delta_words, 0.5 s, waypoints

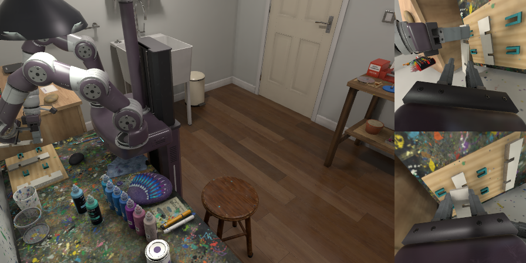R -748 727 1025, -1 96 -28, 43 -25 -87, 39. L -769 650 942, -35 66 66, -5 69 -72, 30. Base. Camera 829, 0 56 83, 100 0 0

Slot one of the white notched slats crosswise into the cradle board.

R left 5 up 20 away 7 tipnear 18 cw 11 tipright 4 close 8 L left 6 down 2 away 12 tipaway 0 B500500500
